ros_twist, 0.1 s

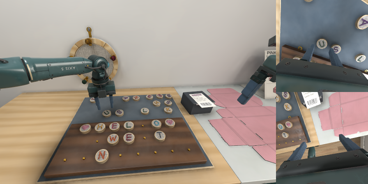R 352 -382 229, 13 -1 -99, 0 -100 1, 110. L 552 121 68, -1 0 -100, 18 -98 0, 49. Base. Camera 119 -6 413, 85 -6 -53, -7 -100 0

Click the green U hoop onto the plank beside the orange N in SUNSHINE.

right_twist: {linear: {x: 0.000, y: 0.000, z: 0.000}, angular: {x: 0.00, y: 0.00, z: 0.00}}
right_gripper: {position: 0.110}
left_twist: {linear: {x: 0.000, y: 0.000, z: -0.130}, angular: {x: 0.00, y: 0.00, z: 0.00}}
left_gripper: {position: 0.049}
cmd_vel: {linear: {x: 0.000, y: 0.000}, angular: {z: 0.00}}
